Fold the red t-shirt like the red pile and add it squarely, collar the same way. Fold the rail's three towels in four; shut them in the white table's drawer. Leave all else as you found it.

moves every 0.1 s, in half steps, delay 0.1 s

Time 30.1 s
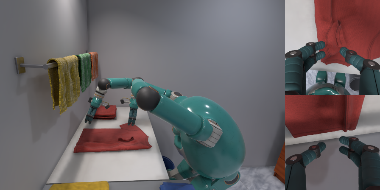C517 R429610466466591477515481403026t500478645i512521647m488521646e492569538 L492609462488599489488509599029t500524645i512477646m488478646e512549395

R513498532504500499500t500508497i500494498m500494498 L500534481494500494500
R514498537506500498500t500500501i500500501m500500501 L501538478494500494500
R516496541507500496500t500505499i500496499m500496499 L501542478494500494500
R517496545507500496500t500496502i500503501m500503501 L499548479493498492500
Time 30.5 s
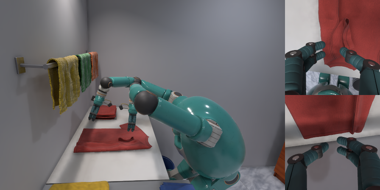C517 R432610473467592481514485402017t500483644i512517646m488517645e493568544 L493617458493599485488515598029t500524645i512477646m488478646e511553394

R518498549505500496500i500502501m500502501 L501550483493498492500
R519498553507502496500 L502548487494500494500
R521496556507502496500e518488536 L501546489496500493500
R520496554507500496500 L499542490498500494500
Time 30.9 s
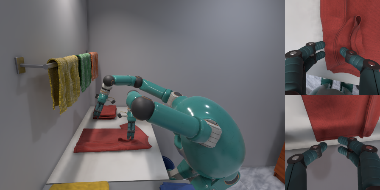C517 R436609485470594486513489401022t500480645i512519647m488519646e496567552 L493628454498598480489520597029t500524645i512477646m488478646e508558393

R520496554507500496500 L499538492499500496500
R519498553507500496500 L501534496
R519498553507502496500 L502528499501500497500e496510501
R518498547507502496500 L500516506
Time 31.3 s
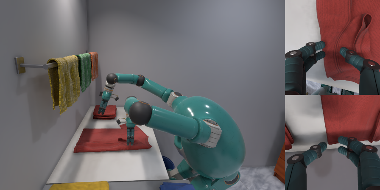C517 R441608497472596490512494401022t500480645i512519647m488519646e501566560 L493636453501598479489521597029t500524645i512477646m488478646e506563393

R516498543507500496500 L501506515
R513498538505500496500 L501502521
R511498534505500496500 L499500523
R513498532 L500500525
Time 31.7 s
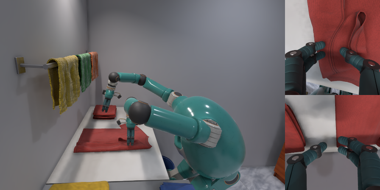C517 R444608506475597495512498401022t500480645i512519647m488519646e504565566 L493637456502598480489521597029t500524645i512477646m488478646e505564395

R511498526504500499500 L501500527
R506498517 L500500532
L501500534
L501500535
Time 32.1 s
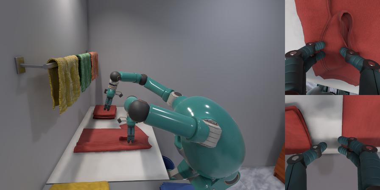C517 R446608511476597497512500401022t500480645i512519647m488519646e507565569 L493637463502598479489521597029t500524645i512477646m488478646e504565401

L502500537502500499500
L502500537
L501500534503500501500
L500500532
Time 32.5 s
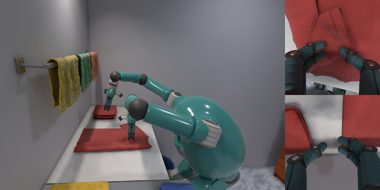C517 R446608511476597497512500401022t500480645i512519647m488519646e506565569 L493637471502598480489520597029t500523645i512477646m488478646e504566409

L499500530503500501500
L501500527
L501500523502500499500
L501500521502500499500
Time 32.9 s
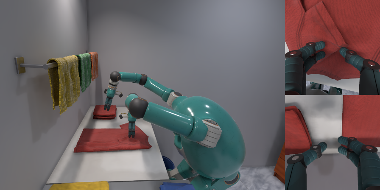C517 R446607511476597497512500401022t500480645i512519647m488519646e506565569 L493637477502598482489519598029t500523645i512477646m488478646e504567414

L499498517503500501500
L499484509505500503500
L496466501508500504500
L494450496511500507500e508466474
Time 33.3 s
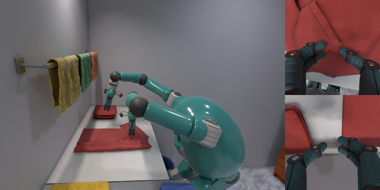C517 R446608511476597497512500401022t500480645i512519647m488519646e506565569 L493635480501599484489516598029t500523645i512477646m488478646e504566416

L494442494513500508500e510462467
L496438493513500508500e511464465
L494440494513500508500
L494450496511502507500
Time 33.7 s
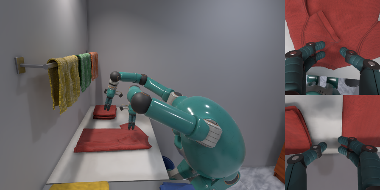C517 R446608511476597497512500401022t500480645i512519647m488519646e506565569 L492622479494600494488505599029t500523645i512477646m488478646e506559409

L497460497508502504500
L497478499505500503500
hold
hold
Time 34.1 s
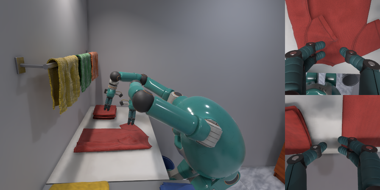C517 R446608511476597497512500401022t500480645i512519647m488519646e506565569 L491615478491600500489499599029t500523645i512477646m488478646e508555405

L499500498
hold
L500500500
B500498500
B500496500
B500495500
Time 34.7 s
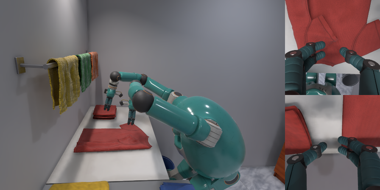C517 R446607511476597497512500401022t500480645i512519647m488519646e506565569 L491615479491600499489500599029t500523645i512477646m488478646e508555405

B500493500
B500492500
B500491500
B499490500
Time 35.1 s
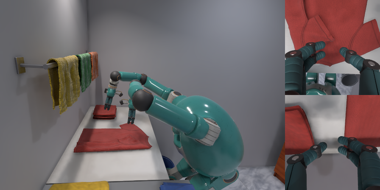C517 R445607515476597497512500401022t500480645i512519647m488519646e506565572 L491615482491600499489500599029t500523645i512477646m488478646e508555408

B499490500
B500491500
B500491500
B500492500
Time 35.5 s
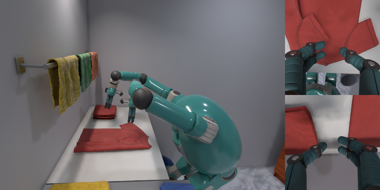C517 R445607519476597497512500401022t500480645i512519647m488519646e506565576 L490615486491600499489500599029t500523645i512477646m488478646e507555412

B500493500
B500495500
B500497500
hold
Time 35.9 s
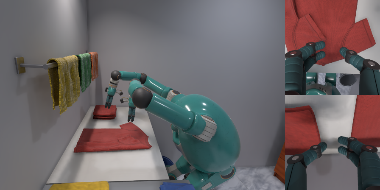C517 R445608522476597497512500401022t500480645i512519647m488519646e506565580 L490615489491600499489500599029t500523645i512477646m488478646e507555415

hold
hold
hold
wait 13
R505500503 L495498491501492502500t500499500i500501500m500501500
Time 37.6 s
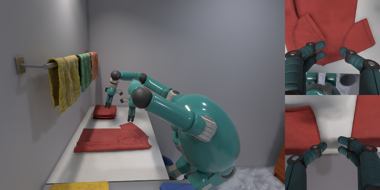C517 R445608522476597497512500401022t500480645i512519647m488519646e506565580 L490615489491600499489500599029t500523645i512477646m488478646e507555415

R508502506500498500500 L491496484503484501500t500498500
R510502505501496497500 L487496481503482501500t500491497i500507498m500507498
R510502505 L488498483503482501500t500498500i500502500m500502500
R510502505501498497500 L488498483503482503500t500492497i500507498m500507498
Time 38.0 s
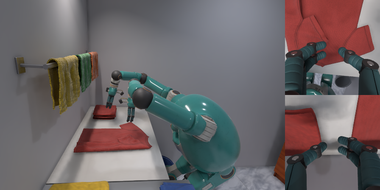C517 R447608523477597497513500401022t500480645i512519647m488519646e506565581 L488614486490600500478498598021t500519644i512481646m488481646e507555413

R511504507 L488496483503480503500t500501501i500500501m500500501
R511504507500496500500 L486496484503480503500t500494499i500504499m500504499
R511502507500496500500 L486498484505480503500t500505502i500497501m500497501
R511502507501496497500 L486498484505480503500
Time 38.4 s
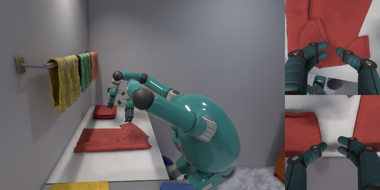C517 R449609524477597497515501401022t500480645i512519647m488519646e508566583 L485614482488599501464495593015t500515644i512484645m488484645e508554409

R512504504501496497500 L484498482503478503500i500497501m500497501
R512504504501496497500 L482498485503476503500t500502501
R513504506 L482498485503476503500
R513506508501498497500 L482498485503476503500
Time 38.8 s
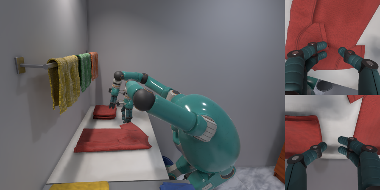C517 R451609525479598497518501402022t500480645i512519647m488519646e509566584 L481613479485599502448491585023t500521645i512481646m488481646e509554405

R513506508501496497500 L482498485505474503500
R515506506501494497500 L480498485505474503500
R515504506 L478498484505472503500
R513504506501496497500 L478500484505470503500
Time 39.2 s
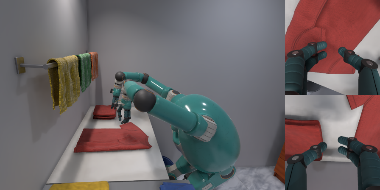C517 R455611527480598498521502402022t500480645i512519647m488519646e510566586 L477613475483599502433487573023t500521646i512481646m488481646e509554403

R513506506501496497500 L479500486504470505500e504494494
R515508506501496497500 L479500486504470505500e505492496
R517506507501494497500 L479498486506468504500e504494494
R515506508501494497500 L477500489508468504500e504496492
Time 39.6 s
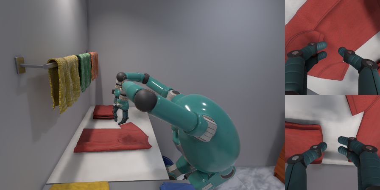C517 R458612528482598498524502403022t500480645i512519647m488519646e512567588 L472613472480598501418483554023t500521646i512481646m488481646e510553401

R515508506501496497500 L475500489509468503500
R514508504501496496500 L474502492509468503500
R514508504501494496500 L471504495512466504500
R515508506501494497500 L469506502512466504500
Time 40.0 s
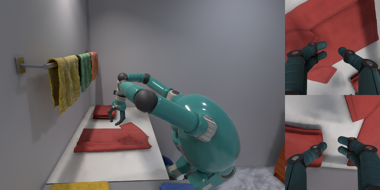C517 R461613529485599498528502404022t500480645i512519647m488519646e514567590 L466613470477597503408477531023t500521646i512481646m488481646e511553400

R514510504501496497500 L466506505512466504500
R512510504501496497500 L465508509512466504500
R511510503501494497500 L463510510512464504500
R513508502501494497500 L463510514512464504500
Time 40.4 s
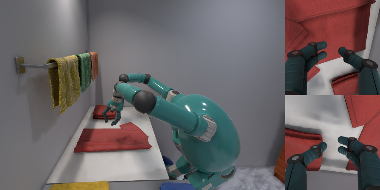C517 R464616531486599499532503405022t500480645i512519647m488519646e515568591 L459614471473596505404473503023t500521646i512481646m488481646e510554401

R513508502501494497500 L461510517512464504500
R513510500501494496500 L461510517512466504500
R515512499501494496500 L462510519512466504500
R516512499501494497500 L464512518512464504500
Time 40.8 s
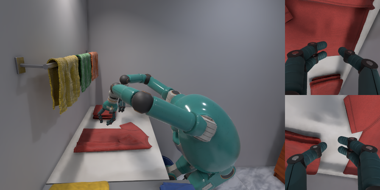C517 R467618531489599499536503407022t500480645i512519647m488519646e516568592 L450617474468595506408471475023t500521646i512481646m488481646e507557406

R514510498499494498500 L464512518513464506500
R513510496499494496500 L466512518513466506500
R513512496501494496500 L468512517512468504500
R513512496501494497500 L469512514513468502500e496508527
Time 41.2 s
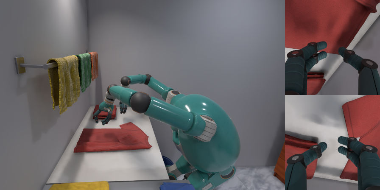C517 R470620530491600498541502409022t500480645i512519647m488519646e516569593 L442619478463593506419471448023t500521646i512481646m488481646e505559412

R515512495501494497500 L471510514513468502500
R515512493501494497500 L473510513514470504500
R513510494501496497500e499496498 L473512513516472503500
R513510494499496498500e502494499 L475512513515472501500
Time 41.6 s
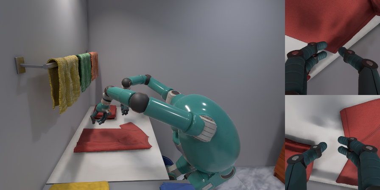C517 R473623529493600499545502411022t500480645i512519647m488519646e516570593 L436622481460592507435477428023t500521646i512481646m488481646e504562418

R513510494499494498500 L475512513513472502500
R513512494501494497500 L477514512513474502500
R512512492501496497500 L477514512513474502500
R510510492499496498500 L478512511513476502500
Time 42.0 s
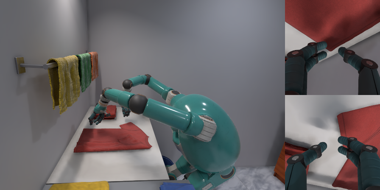C517 R476625527495600499548502412022t500480645i512519647m488519646e516569593 L430625484458590508451485414023t500521646i512481646m488481646e503565422

R510510492499496496500 L480512511513476502500
R510510492501496497500 L480512511511478503500
R510510492501496497500 L480512511511478503500
R510510492499496498500 L483512512511480501500
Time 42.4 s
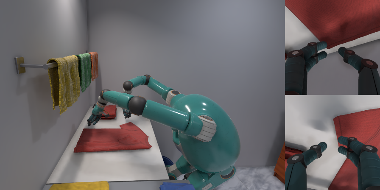C517 R479628526496600500551502414022t500480645i512519647m488519646e515570592 L425627487455589509468493406023t500521646i512481646m488481646e503569427

R508510493499496498500 L483512512511480501500
R508508493 L483512512511480501500
R508508493501498497500 L484512509509482501500
R508508491501496497500 L486510509509482501500
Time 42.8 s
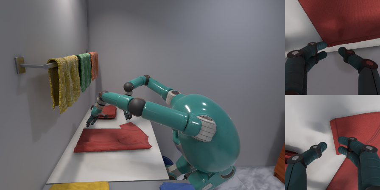C517 R481630524498600499553501415022t500480645i512519647m488519646e514570592 L422630489454588509483501401023t500521646i512481646m488481646e502572432

R506508492 L484510509509482501500
R506508494499496498500 L485512511509484501500
R506508494 L487512511509484501500
R506508494500498500500 L488510508509484501500
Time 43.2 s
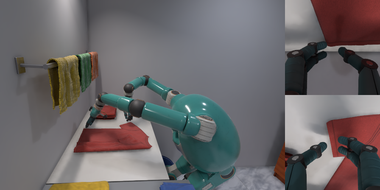C517 R482631523499600500555500417022t500480645i512519647m488519646e513571591 L418632491452587509496508400023t500521646i512481646m488481646e503576437

R506508494502498499500 L488508508507484502500
L491506505504490501500
R501502497500498500500
L500500500
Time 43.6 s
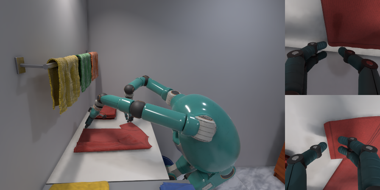C517 R483633522500600501556501417022t500480645i512519647m488519646e512571590 L416634492451587508505512401023t500521646i512481646m488481646e503579441

hold
hold
R500504500497500499500 L500504500
R500510500 L500508500
R499516503497500499500 L498512501
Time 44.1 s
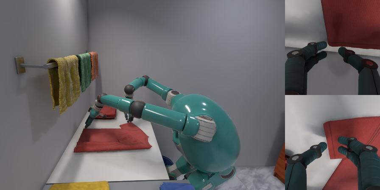C517 R483633521500600500557500418022t500480645i512519647m488519646e512572590 L416634493451587508505512401023t500521646i512481646m488481646e503580441

R500518500497500497500 L499514503
R500520500497500497500 L499516503
R500522500497500497500 L498516501
R501520502497500497500 L498516501
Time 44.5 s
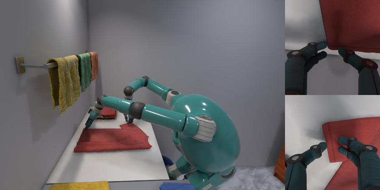C517 R483637521502600498557497418022t500480645i512519647m488519646e512573591 L416637493451587508505512401023t500521646i512481646m488481646e503582442

R500518500495500497500 L498514501
R500516500 L498512501
R500512500497500499500 L498510501
R500510500
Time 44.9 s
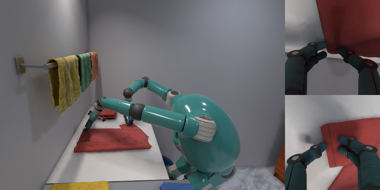C517 R483641521503600495557494418022t500480645i512519647m488519646e513575592 L416640493451587508505512401023t500521646i512481646m488481646e503584443

L500506500
Rt500499501 L500506500500500500500
hold
hold
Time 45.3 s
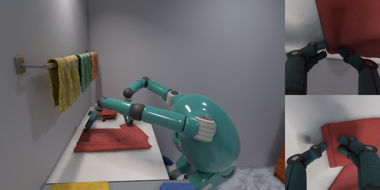C517 R483641521503600495557494418021t500481645i512519647m488519646e513575592 L416640493451587508505512401022t500520646i512481646m488481646e503584443

R501510497t500502501i500496500m500496500 L499506498t500496500i500503500m500503500
R503510495t500503501i500495500 L499506496t500495500i500504500m500504500
R504510494499500498500i500495500m500495500 L500506494t500495500m500504500
R506510494t500504500i500495500m500495500 L499506492t500495500i500505500m500504500
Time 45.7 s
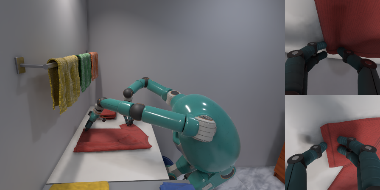C517 R483641521503600495557494418019t500481645i512517647m488517646e513575592 L416640493451586508505512401019t500518646i512480647m488483646e503584442

R508510491t500505500i500495500m500495500 L499506492t500495500m500504500
Ri500495500m500495500 L499504492t500495500i500506500m500504500
R504508494t500504500i500495500m500495500 L499506492t500495500m500504500
R506508494t500504500i500495500m500495500 L499506492t500495500i500507499m500504500
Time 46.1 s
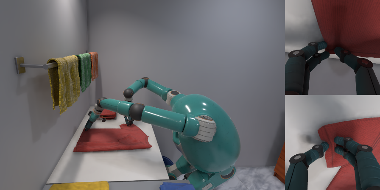C517 R484641520503600495556494418010t500484645i512511647m488511646e512575591 L416640492451587509505513401010t500512646i512482647m488487646e503583440

R506508494t500504500i500495500m500495500 L499506492t500495500i500507499m500504500
R504508494t500504500i500495500m500495500 L499506492t500495500i500507499m500504500
Rt500505500i500495500m500495500 Lt500495500i500507499m500505500
Rt500505500i500495500m500495500 Lt500495500m500505500
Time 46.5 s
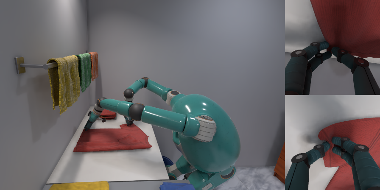C517 R485641519503600495557494418002t500487646i512506647m488506647e512575591 L416640491451587509505513401000t500506646i512486647m488492646e502582439

R502508499t500505500i500495500m500496500 L499506496i500506500m500505500
Rt500506500m500496500 Li500506500m500506500
Rt500503499i500497499m500498499
Rt500514494i500489495m500490495 Li500507499
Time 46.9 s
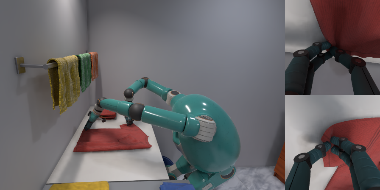C517 R485640519503600494557493418000t500489647i512504648m488503647e511575591 L416640491451586509505513401000t500503646i512489648m488495648e502582438

Rt500524487i500481490m500482490 Li500508499
Rt500531481i500475485m500477486 Li500508499
Rt500530482i500475486m500477487 Li500508499
Lt500492496i500507497m500508496
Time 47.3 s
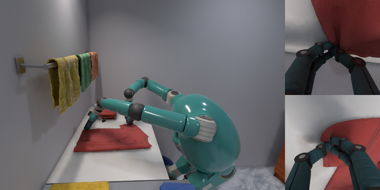C517 R485640519504600494557493418000t500490646i512503647m488501646e511575591 L416640491451586509505513401000t500504647i512492648m488496648e502582438

Lt500482490i500515493m500517492
Lt500473483i500521488m500524487
Lt500473481i500522488m500525486
hold
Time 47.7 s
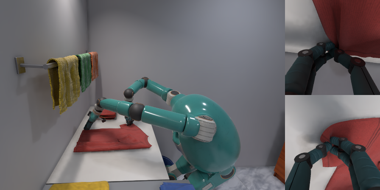C517 R485641519504600494557493418000t500491646i512503647m488501646e511575591 L416640490451587509505513401000t500500645i512497646m488498647e502582438

Li500519489
Lt500478484
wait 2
Lm500520488
R500506500
R501500497502502499500 L499502498
R501492496503504501500 L499498498
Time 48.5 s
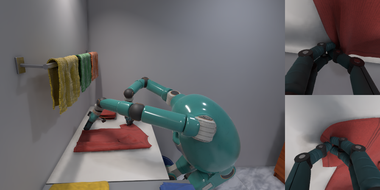C517 R485640519504600494557493418000t500491646i512503647m488500646e511575590 L416640490451587509505512401000t500497643i512498645m488501646e502582438

R500484494503506501500i500476486 L501494497500500500500
R502480493503506503500e497482491 L501492497
R501478491503506503500e496480489 L499492498
R503478489505506503500e492488490 L499490498502500499500
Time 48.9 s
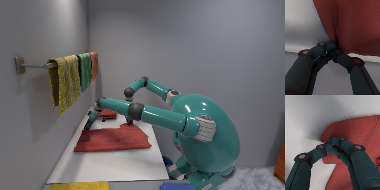C517 R485638518502600496553496416000t500491646i512503647m488500646e511573589 L416639490451587508505512401000t500497643i512498645m488501646e502581438

R502478487505508503500 L499488496
R501476485505508503500 L501488496
R501476483505510503500 L503492495503500501500
R502476480505512503500 L500490494504500501500
